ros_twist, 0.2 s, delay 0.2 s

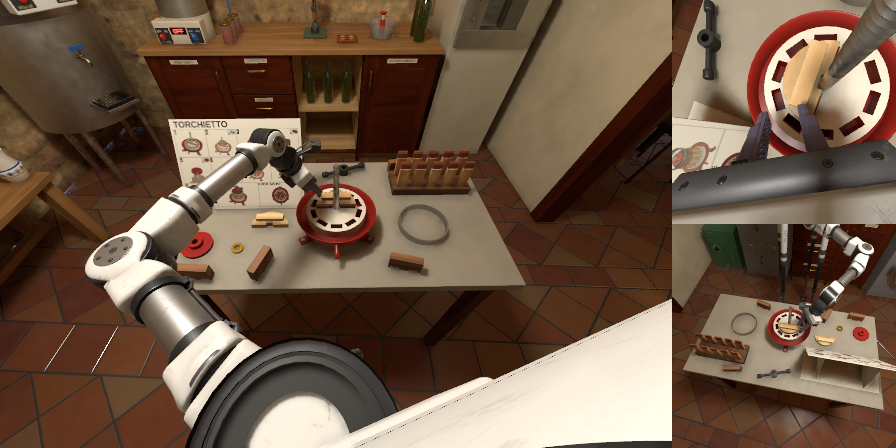R 821 -155 150, 12 -48 -87, -97 -24 0, 34. Base. Camera 242 -25 693, 60 -21 -77, -33 -95 0

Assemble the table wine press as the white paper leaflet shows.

twist: {linear: {x: 0.044, y: 0.076, z: -0.046}, angular: {x: 0.09, y: 0.07, z: 1.69}}
gripper: {position: 0.046}
cmd_vel: {linear: {x: 0.000, y: 0.000}, angular: {z: 0.00}}
